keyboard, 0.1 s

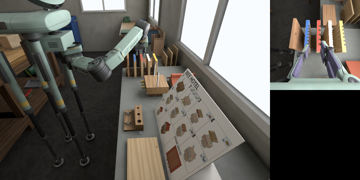R 32 352 1015, -3 82 57, 100 0 6, 36. Base. Camera 568, -1 56 83, 100 2 0

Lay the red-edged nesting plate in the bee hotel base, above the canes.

> d4 f10 x4
